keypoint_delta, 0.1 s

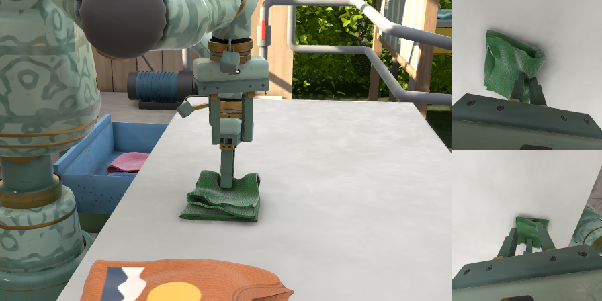R 9 296 932, 1 100 0, -98 1 -21, 39. L 3 433 1072, -4 98 -21, 14 22 97, 13. Base. Camera 1269, 0 33 94, 100 0 0

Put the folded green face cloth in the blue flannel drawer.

R500500500 L501472507498500494500502506 B500500500
